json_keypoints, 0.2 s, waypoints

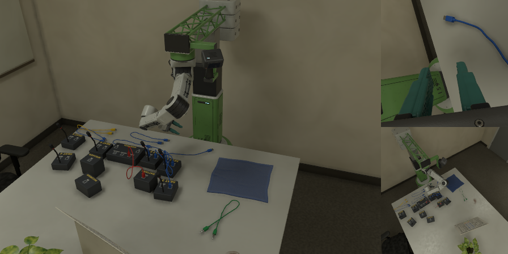R 426 -8 167, -48 57 -67, 74 -15 -65, 34. Base. Camera 2146 772 1314, -79 -32 -51, -36 93 -3
{"arm": {"points": [482.7, -76.9, 247.1, 405.6, -4.3, 184.6, 445.7, -12.3, 149.3]}, "base": [0.0, 0.0, 0.000]}

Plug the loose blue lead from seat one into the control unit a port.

{"arm": {"points": [473.5, -44.7, 236.1, 392.4, 22.5, 172.5, 437.1, 26.1, 142.3]}}
